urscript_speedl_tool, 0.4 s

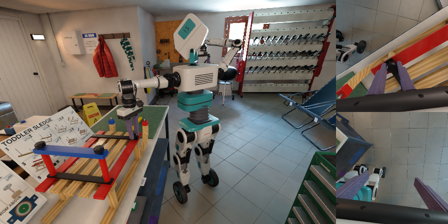R 343 236 1607, 0 100 0, 89 0 46, 128. L -197 428 691, 0 100 0, -53 0 -85, 29. Base. Camera 602, -2 40 92, 100 4 0

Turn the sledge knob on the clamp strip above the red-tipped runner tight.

speedl(in_tool([0.000, 0.000, 0.000, 0.00, 0.00, 0.00]), a=5) # right
rq_move(0) # right
speedl(in_tool([0.000, 0.000, 0.001, -0.01, 0.00, 1.96]), a=5) # left
rq_move(214) # left
set_base([0.000, 0.000, 0.000])
